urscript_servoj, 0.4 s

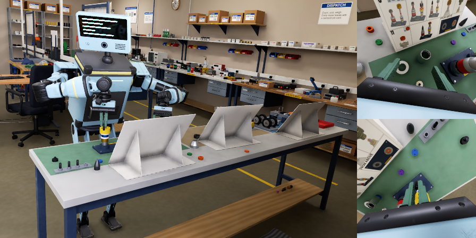R joints 107 38 -74 98 -94 102 87, 516 -191 1001, 1 0 -100, -46 -89 -1, 10. L joints 80 60 -64 128 -126 59 31, 498 184 950, 54 -41 -73, -59 -81 1, 84. Torso joints 434. Base. Camera 1902 -775 1438, -77 59 -25, 59 80 9
servoj([1.8692, 0.6609, -1.2950, 1.7120, -1.6383, 1.7814, 1.5114]) # right
rq_move(233) # right
servoj([1.3904, 1.0499, -1.1104, 2.2288, -2.1916, 1.0230, 0.5496]) # left
rq_move(61) # left
set_torso([0.434])
set_base([0.000, 0.000, 0.0000])

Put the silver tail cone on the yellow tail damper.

servoj([1.9200, 0.5479, -1.3402, 1.8330, -1.5763, 1.7709, 1.2968]) # right
rq_move(255) # right
servoj([1.3159, 1.1150, -1.0918, 2.1303, -2.4138, 1.0735, 0.8732]) # left
set_torso([0.435])
